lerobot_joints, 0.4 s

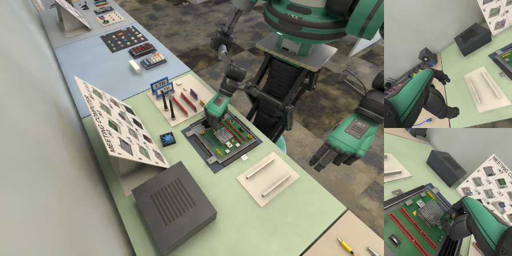R joints 17 21 -47 110 -3 -76 48, 439 -30 55, 7 1 -100, 99 8 7, 4, tips 12 33 124, 18 60 125, 6 45 70, -10 42 62, -21 41 56. L joints -7 57 12 129 49 -78 26, 413 329 212, 0 -1 -100, -100 1 0, 68, tips 16 -5 125, 23 -88 126, 6 -89 126, -10 -40 66, -21 -39 59. Torso joints 382. Base. Camera 846 295 703, -39 -47 -79, -72 69 -5
{"right_j1.pos": 17.2, "right_j2.pos": 20.6, "right_j3.pos": -47.2, "right_j4.pos": 109.7, "right_j5.pos": -3.5, "right_j6.pos": -75.6, "right_j7.pos": 47.6, "right_grip.pos": 4, "right_thumb_x.pos": 12.4, "right_thumb_y.pos": 33.4, "right_thumb_z.pos": 123.7, "right_index_x.pos": 17.6, "right_index_y.pos": 60.2, "right_index_z.pos": 125.0, "right_middle_x.pos": 6.4, "right_middle_y.pos": 45.0, "right_middle_z.pos": 69.9, "right_ring_x.pos": -9.8, "right_ring_y.pos": 42.2, "right_ring_z.pos": 61.5, "right_little_x.pos": -21.1, "right_little_y.pos": 40.5, "right_little_z.pos": 55.9, "left_j1.pos": -6.5, "left_j2.pos": 57.3, "left_j3.pos": 12.2, "left_j4.pos": 129.2, "left_j5.pos": 49.0, "left_j6.pos": -78.4, "left_j7.pos": 26.4, "left_grip.pos": 71, "left_thumb_x.pos": 15.5, "left_thumb_y.pos": -5.2, "left_thumb_z.pos": 124.6, "left_index_x.pos": 23.4, "left_index_y.pos": -88.2, "left_index_z.pos": 125.6, "left_middle_x.pos": 6.4, "left_middle_y.pos": -88.8, "left_middle_z.pos": 125.7, "left_ring_x.pos": -9.8, "left_ring_y.pos": -40.2, "left_ring_z.pos": 66.1, "left_little_x.pos": -20.9, "left_little_y.pos": -38.8, "left_little_z.pos": 59.4, "t1.pos": 381.5, "forward.pos": 0.0, "left.pos": 0.0, "turn_left.pos": 0.0}

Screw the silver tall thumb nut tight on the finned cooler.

{"right_j1.pos": 17.2, "right_j2.pos": 20.5, "right_j3.pos": -47.2, "right_j4.pos": 109.7, "right_j5.pos": -3.5, "right_j6.pos": -75.7, "right_j7.pos": 47.6, "right_grip.pos": 10, "right_thumb_x.pos": 17.5, "right_thumb_y.pos": 29.3, "right_thumb_z.pos": 123.7, "right_index_x.pos": 15.4, "right_index_y.pos": 65.1, "right_index_z.pos": 124.9, "right_middle_x.pos": 6.4, "right_middle_y.pos": 44.9, "right_middle_z.pos": 69.4, "right_ring_x.pos": -9.9, "right_ring_y.pos": 42.2, "right_ring_z.pos": 61.5, "right_little_x.pos": -21.1, "right_little_y.pos": 40.6, "right_little_z.pos": 55.6, "left_j1.pos": -6.6, "left_j2.pos": 57.3, "left_j3.pos": 12.2, "left_j4.pos": 129.2, "left_j5.pos": 49.0, "left_j6.pos": -78.4, "left_j7.pos": 26.4, "left_grip.pos": 71, "left_thumb_x.pos": 15.4, "left_thumb_y.pos": -5.0, "left_thumb_z.pos": 124.6, "left_index_x.pos": 23.4, "left_index_y.pos": -88.4, "left_index_z.pos": 125.6, "left_middle_x.pos": 6.4, "left_middle_y.pos": -89.0, "left_middle_z.pos": 125.8, "left_ring_x.pos": -9.9, "left_ring_y.pos": -40.2, "left_ring_z.pos": 66.2, "left_little_x.pos": -21.0, "left_little_y.pos": -38.9, "left_little_z.pos": 58.9, "t1.pos": 381.5, "forward.pos": 0.0, "left.pos": 0.1, "turn_left.pos": 0.0}
